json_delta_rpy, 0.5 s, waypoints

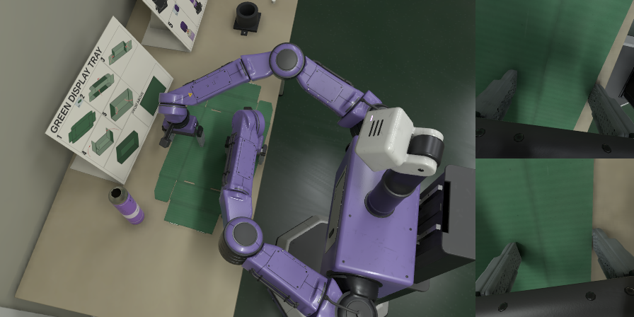R 609 -192 15, -5 0 -100, 100 1 -5, 94. L 410 -177 15, 5 0 -100, -100 -1 -5, 94. Base. Camera 266 368 1225, 12 -40 -91, -97 -24 -3

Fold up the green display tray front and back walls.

{"right": {"position": {"x": -5.8, "y": -1.4, "z": 0.0}, "rotation": {"roll": 4.8, "pitch": 0.4, "yaw": -0.2}}, "left": {"position": {"x": 12.1, "y": 0.9, "z": -2.0}, "rotation": {"roll": -5.1, "pitch": -0.5, "yaw": -0.1}}, "base": {"forward": 0.3, "left": 0.0, "turn_left": 0.0}}
